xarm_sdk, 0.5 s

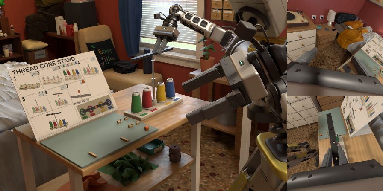R 342 -541 1067, 44 50 -75, 74 -67 0, 19. L 299 381 1184, 88 -9 -46, -3 -99 12, 110. Base. Camera 371 958 1407, 2 -94 -34, -100 -1 -4
right.set_servo_cartesian([341.9, -541.4, 1066.9, -179.7, -41.7, 47.7])
right.set_gripper_position(147)
left.set_servo_cartesian([299.0, 380.9, 1183.6, 165.1, -61.4, 11.3])
left.set_gripper_position(850)
base.move(0.0, 0.0, 0.0)

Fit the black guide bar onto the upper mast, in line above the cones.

right.set_servo_cartesian([342.0, -541.4, 1044.8, -179.6, -42.2, 47.6])
right.set_gripper_position(1)
left.set_servo_cartesian([298.7, 381.0, 1183.6, 165.1, -61.4, 11.3])
base.move(0.0, 0.1, 0.0)
